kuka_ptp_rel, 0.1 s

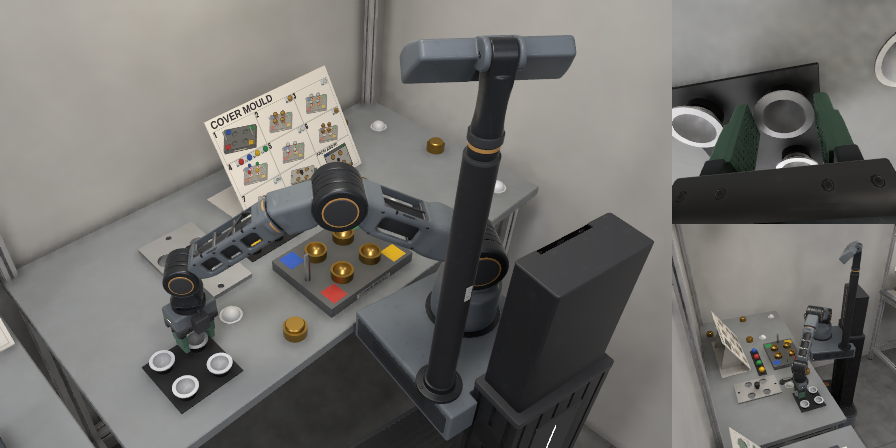R joints -63 53 72 0 55 52, 322 506 916, 1 1 -100, 18 -98 -1, 51. Torso joints 544. Base. Camera -555 730 1967, 63 -42 -65, -54 -84 1

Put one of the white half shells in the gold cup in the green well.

PTP_REL {A1 0.09, A2 -0.44, A3 0.43, A4 -0.01, A5 0.02, A6 -0.08}
GRIP(46.6)
